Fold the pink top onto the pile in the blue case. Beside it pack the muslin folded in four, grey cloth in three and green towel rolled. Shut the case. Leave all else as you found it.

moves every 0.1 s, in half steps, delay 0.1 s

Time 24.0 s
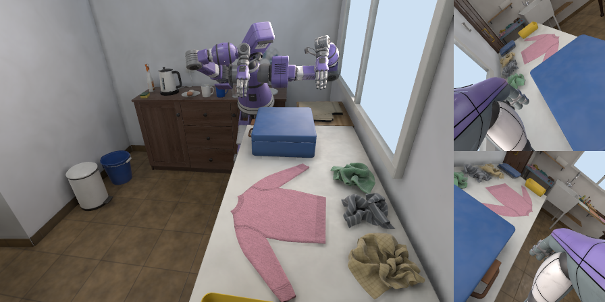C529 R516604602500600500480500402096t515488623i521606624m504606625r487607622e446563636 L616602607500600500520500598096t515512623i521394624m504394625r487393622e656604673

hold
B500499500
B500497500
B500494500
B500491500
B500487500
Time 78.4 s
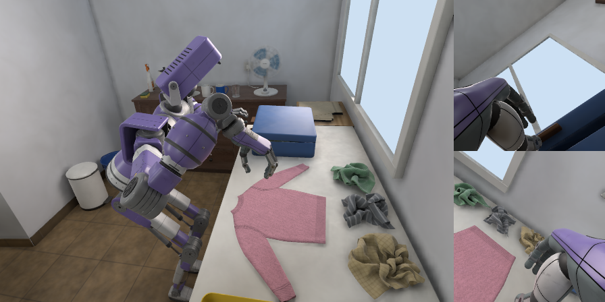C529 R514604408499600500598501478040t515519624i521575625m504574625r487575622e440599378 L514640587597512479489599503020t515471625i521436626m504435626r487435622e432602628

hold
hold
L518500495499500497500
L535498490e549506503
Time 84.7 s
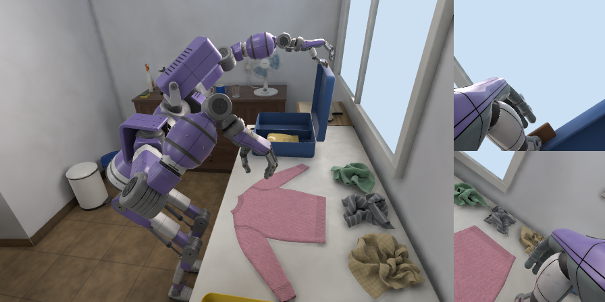C529 R514604408499600500598501478040t515519624i521575625m504574625r487575622e440598378 L611563565559580488422560516021t515472624i521436626m504435626r487435622e493557586

L511502497499500496500
L512500495497500495500
hold
L504502499
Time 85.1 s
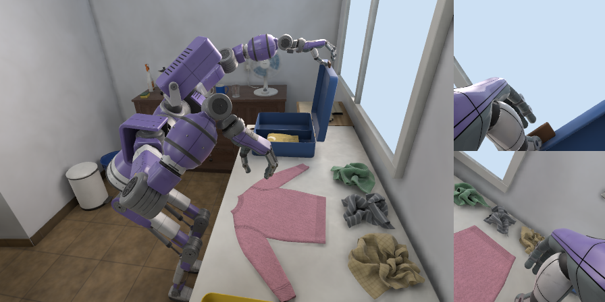C529 R514604408499600500598501478040t515519624i521575625m504574625r487575622e440598378 L614563565562578487424563515021t515472624i521436626m504435626r487435622e495559585

hold
L500500500
hold
L502500501501500498500
L506500500501500496500
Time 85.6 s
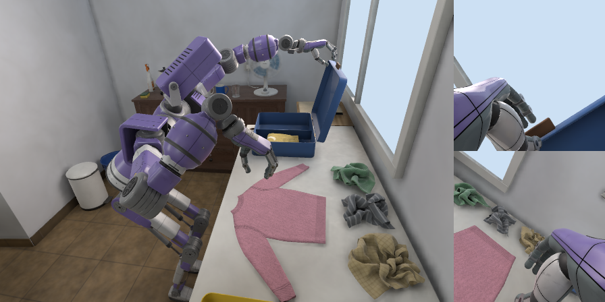C529 R514604408499600500598501478040t515519624i521575625m504574625r487575622e440598378 L614563565562578487424563515021t515472624i521436626m504435626r487435622e495559585

L511502497499500496500
L511502497499500496500
L511504497500500494500
L511502497498500493500
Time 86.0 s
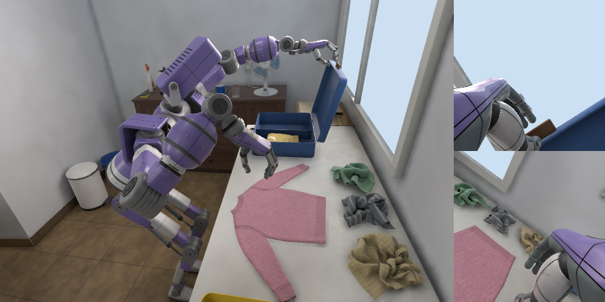C529 R514604408499600500598501478040t515519624i521575625m504574625r487575622e440598378 L616563565564576487426565515021t515472624i521436626m504435626r487435622e496560584

L511502497498500493500
L511502497
L509502497499500496500
hold
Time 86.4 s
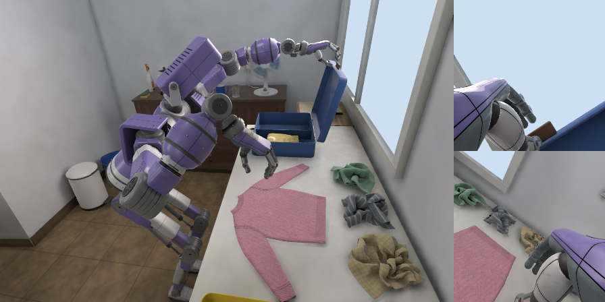C529 R514604408499600500598501478040t515519624i521575625m504574625r487575622e440598378 L618564564567573487428568514021t515472624i521436626m504435626r487435622e497561584

hold
hold
L482488505501502503500
L463480510503502505500
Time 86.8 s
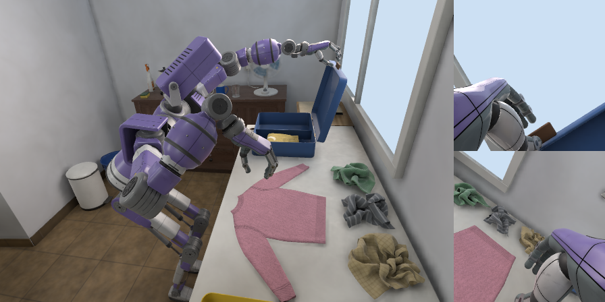C529 R514604408499600500598501478040t515519624i521575625m504574625r487575622e440598378 L619564564568572486429569514021t515472624i521436626m504435626r487435622e497561585

L441480515501500509500
L430490516502500513500
L423494518503500516500
L426498517505500518500
